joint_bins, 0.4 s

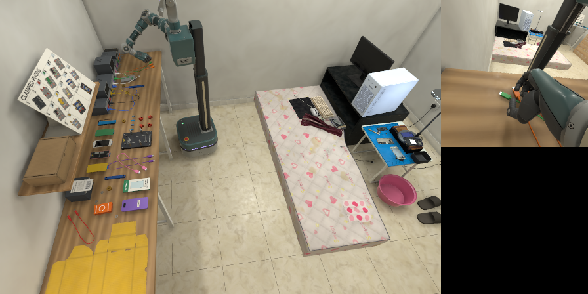R joints 87 67 -122 89 -71 99 56, 314 -412 37, -26 -32 -91, -86 50 8, 9, tips 17 30 107, 18 65 108, 6 43 74, -10 40 66, -22 39 60. Torso joints 701. Base. Camera 189 1653 1305, -16 -58 -80, -96 27 -1

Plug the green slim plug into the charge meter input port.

119 132 127 122 132 117 129 25 128 128 128 128 128 128 128 128 128 128 128 128 128 128 128 128 128 128 128
